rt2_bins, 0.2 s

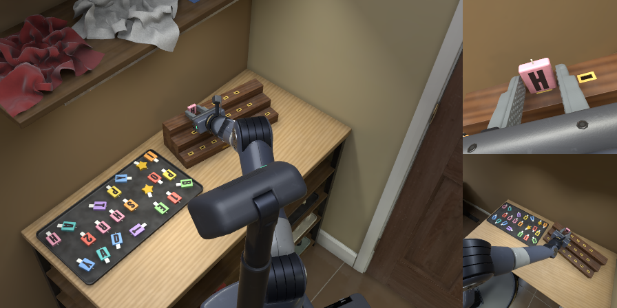R 828 -89 137, 92 20 -33, 21 -98 0, 37. Base. Camera -463 421 1461, 59 -31 -74, -42 -91 4

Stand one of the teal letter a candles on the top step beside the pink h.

0 124 127 132 128 128 128 169 128 128 128
